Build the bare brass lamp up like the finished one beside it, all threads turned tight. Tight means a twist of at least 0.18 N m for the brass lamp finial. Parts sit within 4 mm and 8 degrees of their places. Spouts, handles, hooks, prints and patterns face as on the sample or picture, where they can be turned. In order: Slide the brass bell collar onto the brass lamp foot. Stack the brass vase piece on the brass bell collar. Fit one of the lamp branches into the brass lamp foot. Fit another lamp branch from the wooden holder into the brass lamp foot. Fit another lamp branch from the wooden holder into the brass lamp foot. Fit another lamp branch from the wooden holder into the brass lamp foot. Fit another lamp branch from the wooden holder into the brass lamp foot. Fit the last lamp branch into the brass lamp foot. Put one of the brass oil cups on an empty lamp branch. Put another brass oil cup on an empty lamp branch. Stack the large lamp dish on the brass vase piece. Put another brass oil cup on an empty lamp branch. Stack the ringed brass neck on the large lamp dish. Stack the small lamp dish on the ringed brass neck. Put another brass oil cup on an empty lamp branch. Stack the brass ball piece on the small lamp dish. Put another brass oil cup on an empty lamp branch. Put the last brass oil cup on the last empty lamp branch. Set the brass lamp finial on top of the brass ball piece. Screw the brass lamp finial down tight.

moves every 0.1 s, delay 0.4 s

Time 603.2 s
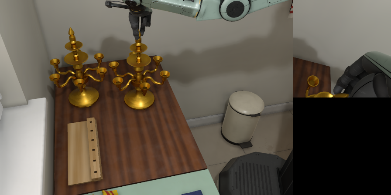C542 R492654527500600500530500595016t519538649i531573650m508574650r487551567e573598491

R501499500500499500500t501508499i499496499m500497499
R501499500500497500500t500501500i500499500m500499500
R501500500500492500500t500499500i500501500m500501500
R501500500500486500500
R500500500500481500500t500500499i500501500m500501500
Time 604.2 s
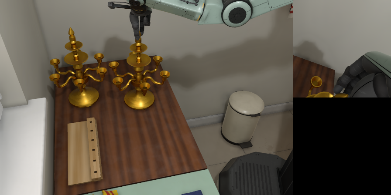C542 R492653527500600500503500600021t520536649i532575651m508576650r487551567e580612490

R501500501500463500500i500500499r500499507
R501500501500462500500r500499506
R500500501500462500500
R500500500499462500500r500500502
R500500500499463500500
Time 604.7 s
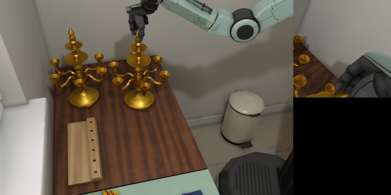C542 R493653527500600501447500585031t519531649i531581650m508581650r487549575e592627494

R500501501499464500500
R500501501499464500500
R500500501499463500500
R500500501499463500500
R499500501499463500500
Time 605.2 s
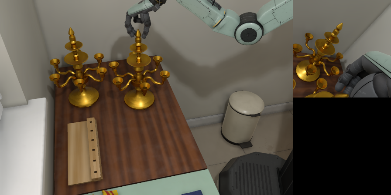C542 R493654527500600501404500528030t519531649i531581650m508581650r487548579e598632503

R499500500499463499500
R500500500499464499500
R500499500499469500500
R500499500499474500500
R501499500499477499500
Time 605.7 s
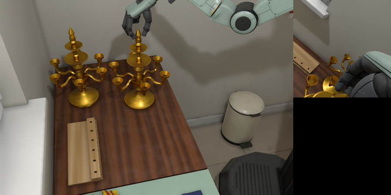C542 R493654527500600502409500458030t519531649i531581650m508581650r487548579e594624514

R500500500499478499500
R500500500500483500500
R500499500500492500500
hold
R500499500500500500500
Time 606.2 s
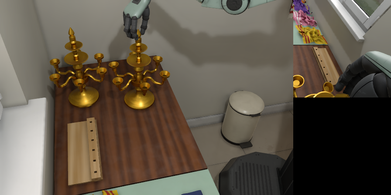C542 R493654527500600500442500419030t519531649i531581650m508581650r487548579e585606521

R501500500
Rt500505500i500498500m500497500
Rt500506500i500496500m500495500
Rt500506500i500496500m500495500
Rt500506500i500496500m500495500
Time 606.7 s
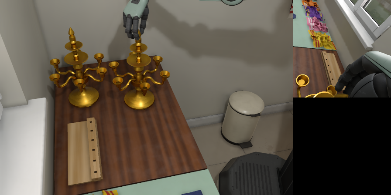C542 R493653527500600500448500415030t519531649i531581650m508581650r487548579e583603522

Rt500500499i500496500m500495500
Ri500496500m500498500
Rt500503499i499500500
Rt501509498i500499499m500498498
Rt501514497i500498499m500496498r500500497
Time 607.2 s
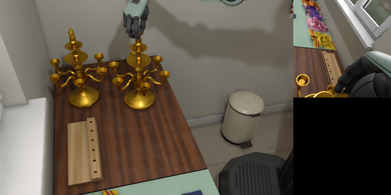C542 R493653527500600500448500415019t519537649i531575650m508575650r487548579e583603522

Rt501514497i500496499m500495498r500500496
R499500499500504500500m500494498
R499500499500513500500i499495499r500500497
R500500499500520500500r500500497
R500500499500523500500t501514496i499495498m499493497r500500497
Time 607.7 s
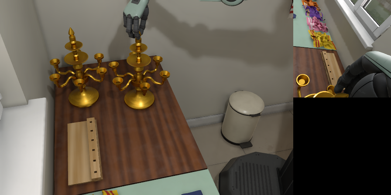C542 R493654527500600500448500415017t519538649i531575650m508575650r487548577e583603522

R500500499500523500500r500501497
R500500499500526500500t502514496r500501497
R499500499500533500500r500501497
R499500499500537501500
R499500499501537501500r500501498
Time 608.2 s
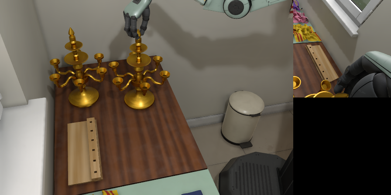C542 R493653527500600500421500438017t519538649i531574649m508574650r487549572e590617518

R499500499501537500500
R499500499500537500500
R499499500500537500500r500501499
R499499500501538500500
R499499500501538500500
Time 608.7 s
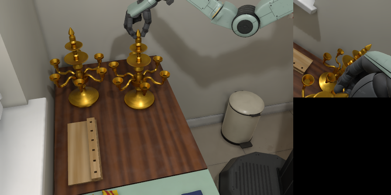C542 R493654527500600500400500501016t519539649i531574649m507574650r487550568e598630507

R499499500501538500500
R499499500501538500500
R499499500501539500500
R499499500501538500500
R499499500501537499500
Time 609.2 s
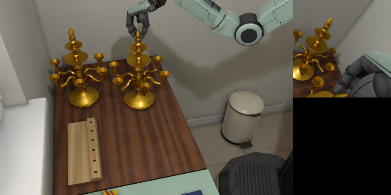C542 R493654527500600499426500567016t519539649i531574649m507574650r487551568e596631497

R500499501501534499500
R500499501500527500500
R500499501500521500500
R500499501500517499500
R500499501500516499500
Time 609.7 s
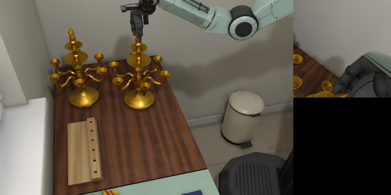C542 R493654527499600500487500599016t519539649i531574649m507574650r487551568e584618491

R500499501500517500500t501512497i499495499m501495498
R500499501500517500500t501513496m500494498
R501499501500511500500i499494499
R501499501500504500500i499495499
Rm500494498
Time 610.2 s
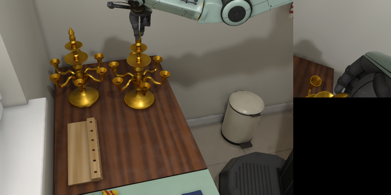C542 R492654527500600500523500597016t519539649i531574649m508574650r487551568e576603490

Rt502514496i499495498
Rt501513497
Rt500506499i499498499m500497499
R501499500500498500500t499500500i500500501m499500500
R500500500500493500500t500499500i500501501m500501500
R500500500500488500500i500501500m500501500
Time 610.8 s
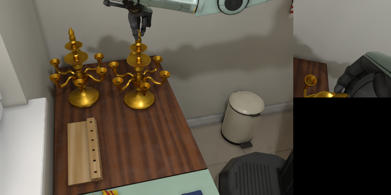C542 R492654527500600500532500595017t519538649i531574650m508574650r487551568e573596491

R501500500500483500500t500500499m500502500
R501501500500478500500t500499500i500502500m500502500
R501500500500476500500t500494500i500505500m500506500r500499502
R500500500500477500500t500494500i500505500m500504500r500498506
R500500500500474500500t500496500i500503500r500499506
